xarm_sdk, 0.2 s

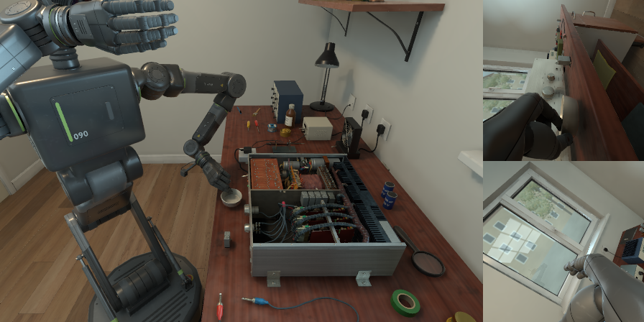R 386 75 664, 30 95 9, 96 -30 -2, 96, tips 15 -12 123, 21 106 124, 4 106 125, -13 107 122, -28 104 102. L 233 354 34, 58 47 -66, -76 61 -23, 0, tips 16 -43 124, 16 -54 125, 7 -45 63, -10 -43 55, -22 -42 50. Camera 842 -183 684, -60 59 -54, 71 71 -1
right.set_servo_cartesian([385.6, 75.3, 664.0, -14.3, -84.9, -93.0])
right.set_gripper_position(850)
right.move_thumb(15.0, -12.0, 123.1)
right.move_index(21.1, 105.6, 124.2)
right.move_middle(4.0, 106.3, 125.3)
right.move_ring(-12.5, 106.7, 121.6)
right.move_little(-28.1, 104.3, 102.2)
left.set_servo_cartesian([233.3, 353.6, 33.9, -160.5, 45.5, -114.7])
left.set_gripper_position(0)
left.move_thumb(16.2, -42.8, 123.5)
left.move_index(16.3, -53.7, 125.3)
left.move_middle(6.5, -45.2, 63.0)
left.move_ring(-10.4, -43.4, 55.3)
left.move_little(-22.0, -41.8, 50.4)

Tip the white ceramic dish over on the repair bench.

right.set_servo_cartesian([385.3, 75.3, 664.2, -15.3, -84.8, -92.0])
left.set_servo_cartesian([204.8, 377.2, 26.3, -151.8, 43.2, -107.6])
left.move_thumb(21.8, -73.7, 106.6)
left.move_index(23.4, -21.6, 106.6)
left.move_ring(-10.7, -43.7, 54.9)
left.move_little(-21.6, -41.7, 50.5)
